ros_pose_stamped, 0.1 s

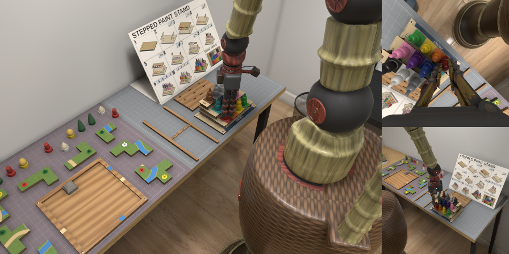R 281 -334 875, 0 3 -100, -25 97 2, 18. Base. Camera 229 581 1722, 14 -68 -72, -98 -20 0
pose: {position: {x: 0.2815, y: -0.3336, z: 0.8754}, orientation: {x: -0.125, y: 0.992, z: 0.012, w: 0.003}}
gripper: {position: 0.0175}
base: {forward: 0.0000, left: 0.0000, turn_left: 0.000}

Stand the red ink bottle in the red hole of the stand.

pose: {position: {x: 0.2808, y: -0.3336, z: 0.8738}, orientation: {x: -0.125, y: 0.992, z: 0.014, w: 0.003}}
gripper: {position: 0.0325}
base: {forward: 0.0001, left: 0.0001, turn_left: 0.000}
